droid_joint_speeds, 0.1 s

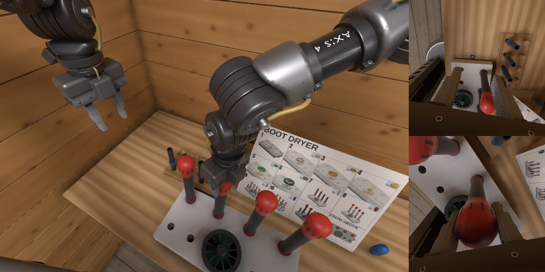R joints 118 -2 -106 122 -61 16 -13, 357 -5 273, -1 -1 -100, 73 -68 0, 46. L joints 144 38 -118 126 -73 37 54, 409 268 424, 0 0 -100, 87 -49 0, 44. Torso joints 820. Base. Camera 129 11 697, 68 10 -73, 14 -99 0

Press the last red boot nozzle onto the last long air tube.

[0.00, 0.00, 0.00, 0.00, 0.00, 0.00, 0.00, 0.46, 0.00, 0.00, 0.00, 0.00, 0.00, 0.00, 0.00, 0.60, 0.000, 0.000, 0.000, 0.00]
